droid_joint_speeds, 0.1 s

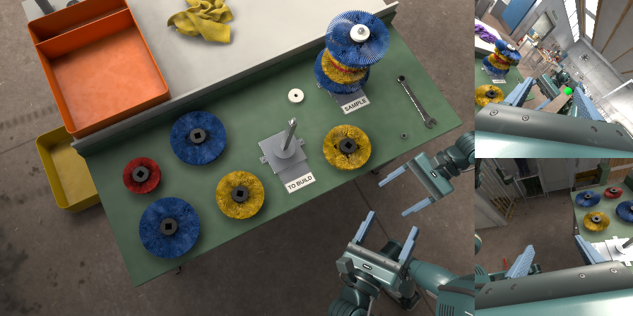R joints 148 45 -124 106 -20 42 -39, 434 -50 349, 22 80 -57, 97 -26 0, 80. L joints 130 55 -97 102 -3 34 -20, 431 64 491, 19 -98 0, -82 -16 55, 80. Torso joints 245. Base. Camera 605 350 1279, 20 -22 -96, -74 -67 0

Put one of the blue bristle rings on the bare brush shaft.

[-0.01, 0.00, 0.00, -0.01, 0.00, 0.00, 0.00, 0.27, 0.06, 0.12, -0.20, 0.11, -0.78, 0.56, -0.39, 0.27, 0.000, 0.000, 0.000, 0.00]
